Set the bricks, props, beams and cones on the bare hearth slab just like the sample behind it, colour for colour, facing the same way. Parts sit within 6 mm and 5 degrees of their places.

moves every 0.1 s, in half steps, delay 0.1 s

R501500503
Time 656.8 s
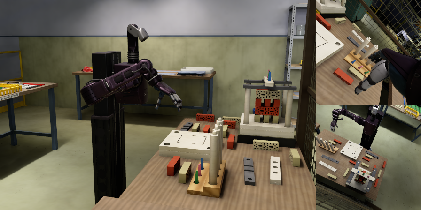C512 R510577585500600500597500476081t513490603i518589604m503590605r489590602l476588586e428563595

hold
Ri501500500r500491501l500498501
Rm501500500r500464495l502480506
Ri502500500m502500500r502447472l505455497
Rr502458456l506449473
Rr502482464l503469461
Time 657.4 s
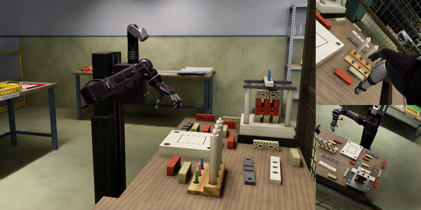C512 R510577585500600500597500476081t513490603i519589604m504590605r489551595l478564591e428563596

Rl502491469
Rl500500489
Rt500501500i500499500m500499500r500500496l501501496
R517498507t500512501i500485501m500488500
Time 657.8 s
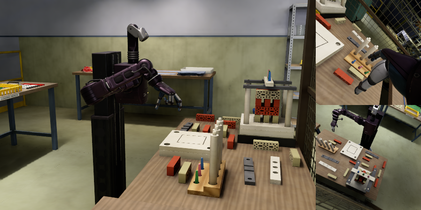C512 R510577585500600500597500476081t513489603i520589604m505590605r491533559l482532552e428563596

R539496516500502500500t500512501e534494486
R570496529t500514501i500488500m500488500l500500499e559484477
R596494540500504500500t500512500m500488500e578472474
R611494546500506500500t500506500i500495500m500493500
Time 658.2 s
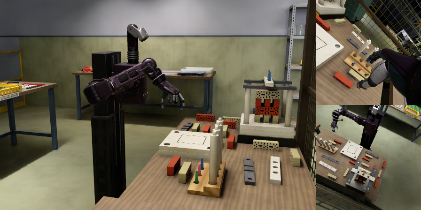C512 R516576588500600500597500475061t513502605i520574605m505577605r491533556l482533550e434561593

R614494548498506499500t500505500i500495500m500495500
R616494550498506499500t500505500i500497500
R614494550t501517498i500493500m500492499r500500498l500500499e597412501
R614492548501506498500t500506499i500496500m500496499r500500499l501500500e596396514
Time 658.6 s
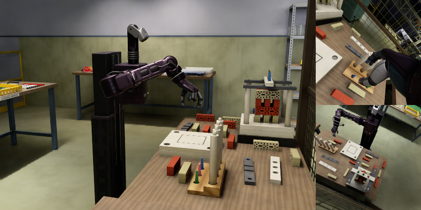C512 R538575596500600500596500472046t513511605i520568605m505569605r492533556l482533550e453552589

R614488543499508497500t500496500i500501500m500501500r500501500l500500501
R615490546i500503500r500500501l500500501
R614494548500506500500
R603494545
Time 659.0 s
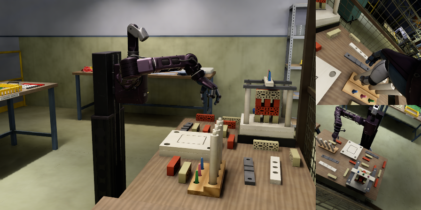C512 R560574605499600500595501468041t513513604i520567605m505567605r492534555l482533550e473534593

R584496537499504497500e580466542
R553496524e548474531
R523496512
hold
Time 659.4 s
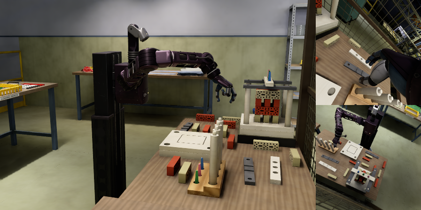C512 R577573612499600500594501466044t513511604i520567605m505568605r492533556l482533550e490526601

hold
hold
R498500504
hold
B504499503
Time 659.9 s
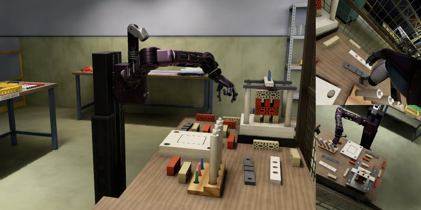C512 R577573612500600500594500466044t513511604i520567605m505568605r492533556l482533550e490525602

B515496511
B530493523
B544490533
B553488540
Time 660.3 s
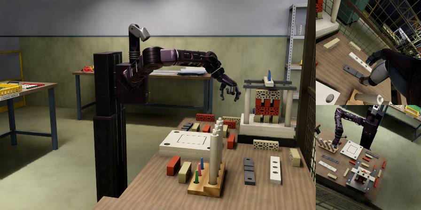C512 R584572614501600499595499469044t513511604i520567605m505568605r492533556l482533550e499525600

B558487543
B558487543
B553488540
B543490533
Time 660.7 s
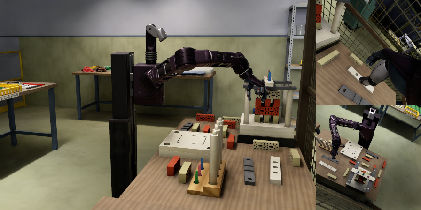C512 R618573620500600500598500480044t513511604i520567605m505568605r492533556l482533550e533525596

B531493524
B516496512
hold
hold
